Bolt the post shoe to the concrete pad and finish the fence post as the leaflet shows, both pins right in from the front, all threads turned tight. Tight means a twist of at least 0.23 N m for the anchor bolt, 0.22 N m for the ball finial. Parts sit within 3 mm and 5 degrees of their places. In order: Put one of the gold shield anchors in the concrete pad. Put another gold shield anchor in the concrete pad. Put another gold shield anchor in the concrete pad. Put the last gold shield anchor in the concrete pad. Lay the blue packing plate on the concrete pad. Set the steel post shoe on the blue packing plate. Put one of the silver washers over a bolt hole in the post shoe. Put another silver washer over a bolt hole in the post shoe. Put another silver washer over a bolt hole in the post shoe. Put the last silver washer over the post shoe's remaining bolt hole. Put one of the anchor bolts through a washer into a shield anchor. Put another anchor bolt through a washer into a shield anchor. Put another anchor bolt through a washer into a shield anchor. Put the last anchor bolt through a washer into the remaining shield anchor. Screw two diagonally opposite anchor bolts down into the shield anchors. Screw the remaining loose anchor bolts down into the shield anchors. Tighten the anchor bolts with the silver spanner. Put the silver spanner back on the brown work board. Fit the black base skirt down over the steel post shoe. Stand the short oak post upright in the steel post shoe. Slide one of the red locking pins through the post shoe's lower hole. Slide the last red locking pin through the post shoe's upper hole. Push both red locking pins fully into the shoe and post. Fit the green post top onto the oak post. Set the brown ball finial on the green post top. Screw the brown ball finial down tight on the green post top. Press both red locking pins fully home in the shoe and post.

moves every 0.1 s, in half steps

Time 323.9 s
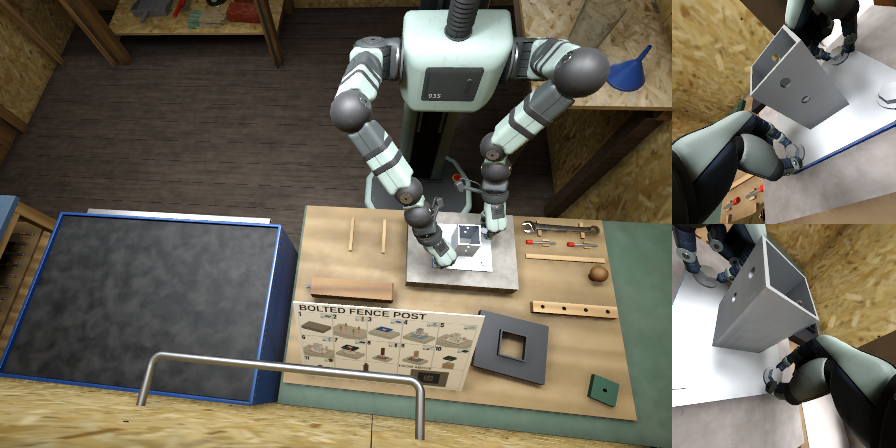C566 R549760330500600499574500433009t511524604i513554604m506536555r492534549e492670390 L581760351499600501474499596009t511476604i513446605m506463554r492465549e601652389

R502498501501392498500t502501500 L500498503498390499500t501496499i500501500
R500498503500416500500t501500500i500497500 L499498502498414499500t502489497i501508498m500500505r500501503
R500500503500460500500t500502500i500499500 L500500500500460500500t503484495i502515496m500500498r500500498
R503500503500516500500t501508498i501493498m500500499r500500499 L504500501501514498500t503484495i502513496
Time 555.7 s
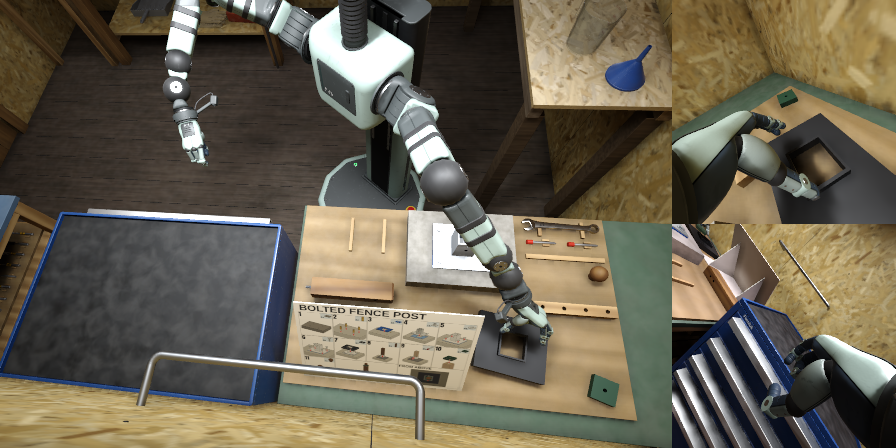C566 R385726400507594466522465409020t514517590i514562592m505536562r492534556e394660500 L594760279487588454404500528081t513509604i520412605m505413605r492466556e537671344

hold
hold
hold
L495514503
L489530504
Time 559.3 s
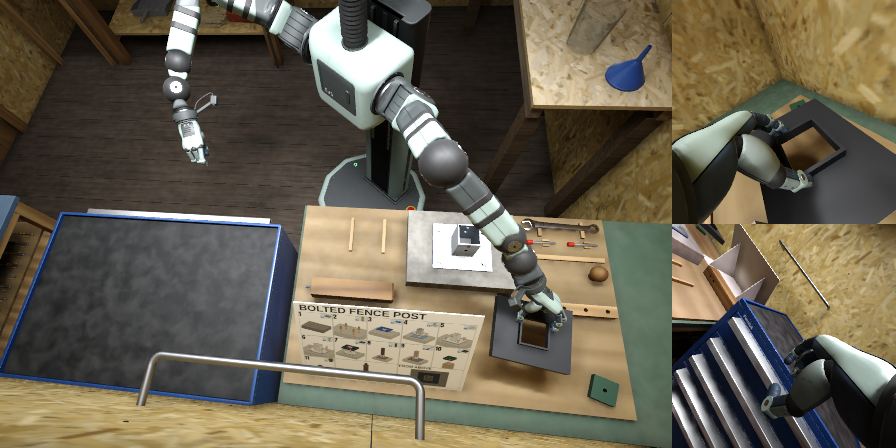C566 R385726400507594466522465409020t514517590i514562592m505536562r492534556e394661500 L598743286487588455404500526062t513498605i519423605m506423605r492465547e536659350

L531400532
L530402536498496499500
L525412551497494500500e487456536
L515424566499494502500
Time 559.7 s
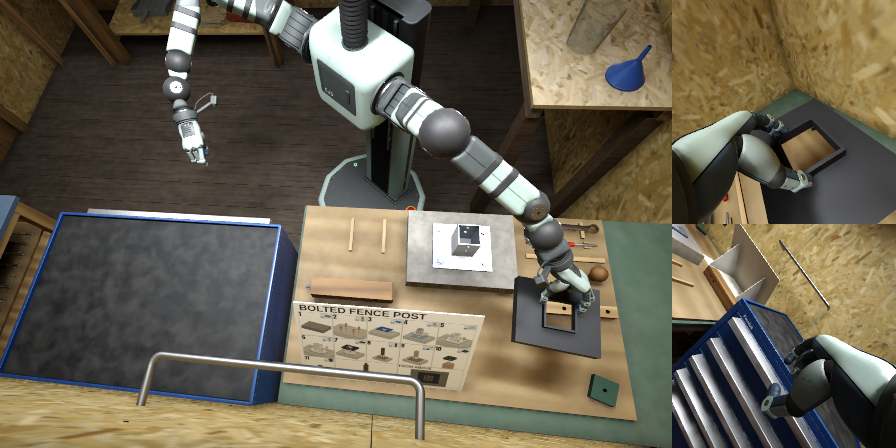C566 R385726400507594466522465409020t514517590i514562592m505536562r492534556e394661500 L605723294489588454403500523062t513498605i519423605m506423605r492464546e535648359

L486454578500492500500
L455482583500488500500
L430494566500490500500
L417498547500494500500
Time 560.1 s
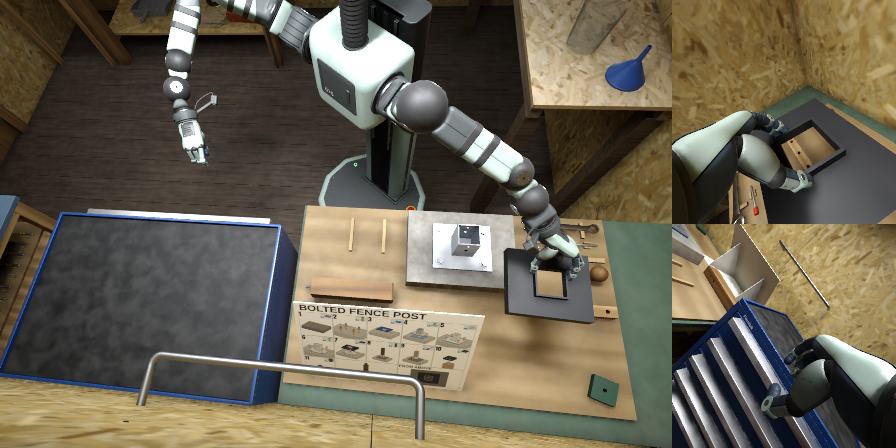C566 R385726400507594466522465409020t514517590i514562592m505536562r492534556e394661500 L597717310492588453401500516062t513498605i519423605m506423605r492464546e523640367

L433500532500494500500
L455500522
L480500511
L496500505
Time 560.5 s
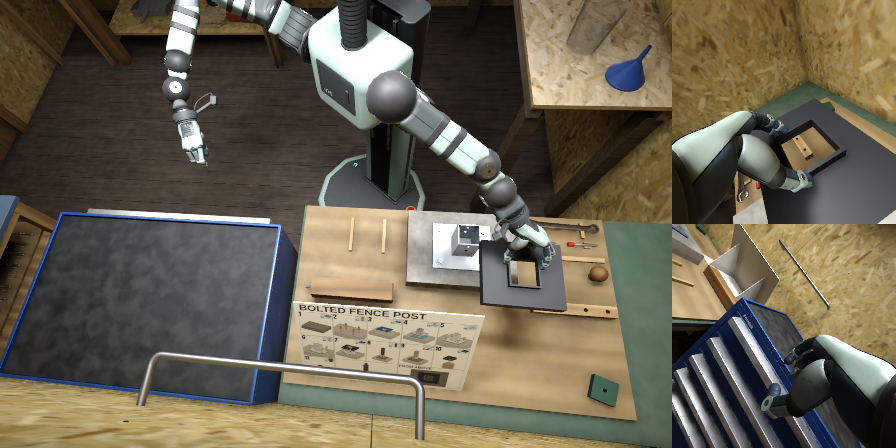C566 R385726400507594466522465409020t514517590i514562592m505536562r492534556e394661500 L586717315494588453401500513062t513498605i519423605m506423605r492464546e512639372

hold
hold
hold
hold
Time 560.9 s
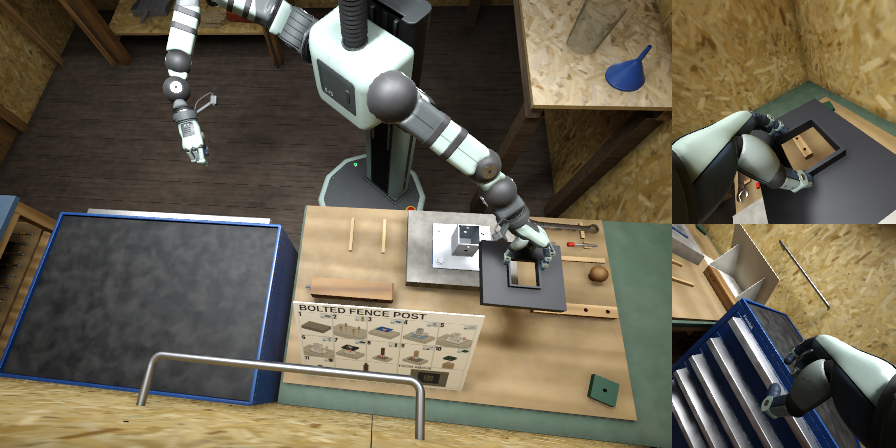C566 R385726400507594466522465409020t514517590i514562592m505536562r492534556e394661500 L586717314494588453401500513062t513498605i519423605m506423605r492464546e512639372

B500496500
B498486501
B496472502
B494459502
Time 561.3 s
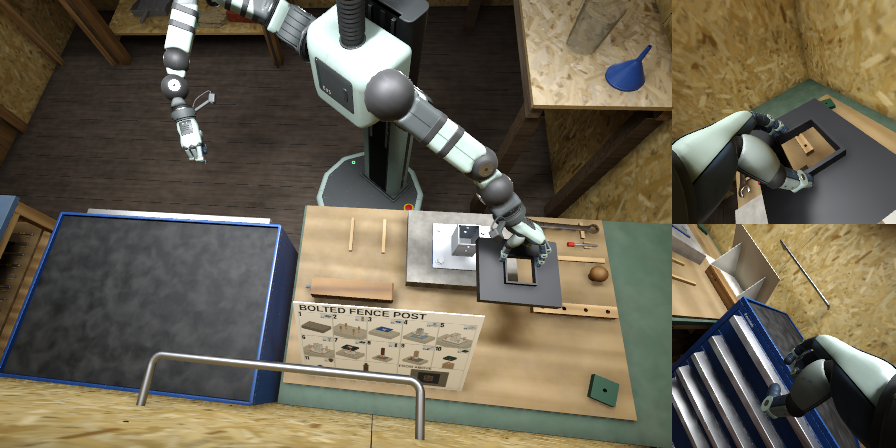C566 R383726403507594467522466409020t514517590i514562592m505536562r492534556e390661505 L584718318493588453401499513062t513498605i519423605m506423605r492464546e509639377

B494450502
B493446503
B493448503
B494455502
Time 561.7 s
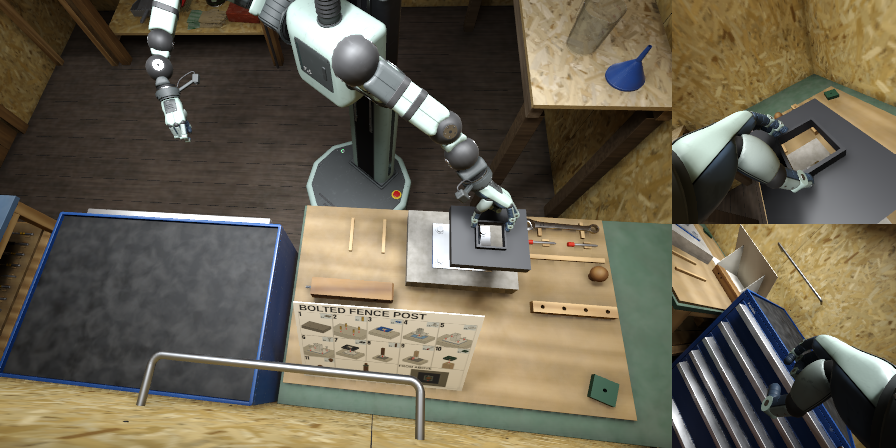C566 R368726423508594466522465409020t514517590i514562592m505536562r492534556e376661523 L570716340494588452401500512062t513498605i519423605m506423605r492464546e496639396

B496465502
B498479501
hold
hold
